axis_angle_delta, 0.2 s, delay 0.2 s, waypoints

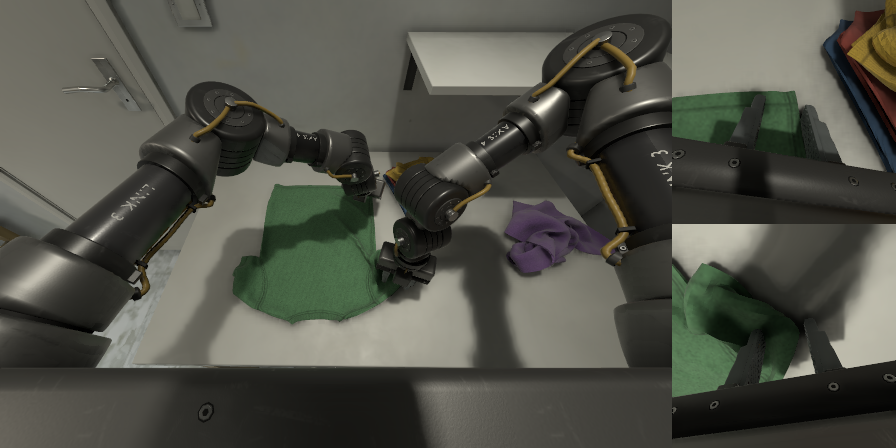R 352 -146 16, 0 0 -100, -35 -94 0, 43. L 649 -96 18, 58 -21 -79, -35 -94 0, 40. Base. Head 0 54. Camera 123 0 572, 58 0 -81, 0 -100 0

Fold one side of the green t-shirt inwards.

right position: -0.1 0.0 -0.4; gripper: 4.3
left position: 0.0 0.0 -0.3; rotation: -0.77 -0.60 0.20 0.1
base: 0.0 0.0 0.0
head: 0.0 -0.1
